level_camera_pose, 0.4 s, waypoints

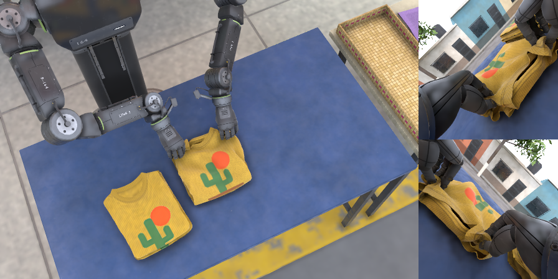R -151 1461 666, 15 97 -21, 56 -26 -79, 1, tips 13 26 104, 18 40 105, 3 40 106, -11 39 103, -23 39 92. L -8 1462 725, 5 97 -25, -19 26 95, 0, tips 13 -31 105, 18 -41 105, 3 -39 106, -11 -38 102, -24 -40 91. Base. Camera 2268, -4 90 44, 100 4 0
R462865417515597479556474421001t500500500i500500500m500500500r500500500l500500500 L498866431505597475481526595000t500500500i500500500m500500500r500500500l500500500 B500500500

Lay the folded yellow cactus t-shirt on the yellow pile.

R467827404520594471554465423000t507544473i496476485m501485491l500501500 L503828419507593465482536592000t507459472i495525485m502513492
